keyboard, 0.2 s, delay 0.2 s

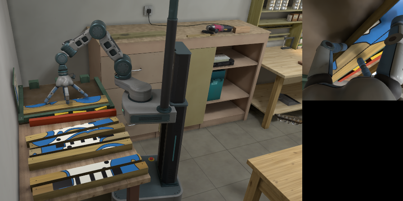R -475 884 1519, 12 96 -27, 36 -29 -89, 49, tips 0 -35 158, 122 0 140, 0 34 158, -122 0 140. Base. Camera 1770, 3 49 87, 100 -6 0

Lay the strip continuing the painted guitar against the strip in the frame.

> x14 thumb 0 1 -1
